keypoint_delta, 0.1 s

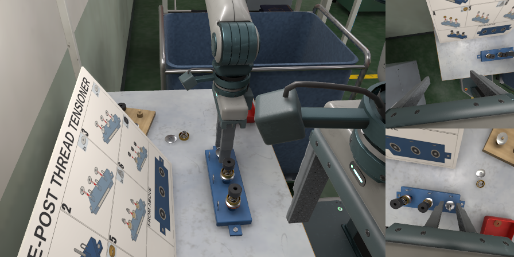R 80 510 515, 0 100 0, -9 0 100, 39. L 137 310 142, 0 100 0, -10 0 99, 128. Base. Camera 555, 2 66 75, 100 -2 0

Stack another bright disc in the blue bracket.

R500475501500500500500500500 L500500500500500500500500500 B500500500
